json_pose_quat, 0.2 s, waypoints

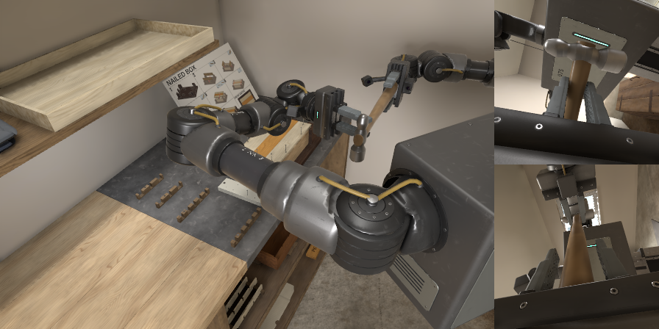R 421 -57 1157, -61 78 9, -5 7 -100, 54. L 316 84 1171, -95 -32 3, -6 6 -100, 24. Base. Camera -197 508 1589, 75 -23 -62, -36 -93 -9
{"right": {"position": [0.421, -0.057, 1.157], "rotation": [0.698, -0.637, -0.223, 0.238], "gripper": 0.054}, "left": {"position": [0.316, 0.084, 1.171], "rotation": [0.441, -0.382, -0.580, 0.568], "gripper": 0.024}, "base": [0.000, 0.000, 0.000]}

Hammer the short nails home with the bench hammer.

{"right": {"position": [0.420, -0.057, 1.157], "gripper": 0.014}, "left": {"position": [0.316, 0.084, 1.172], "rotation": [0.442, -0.382, -0.579, 0.569], "gripper": 0.000}}
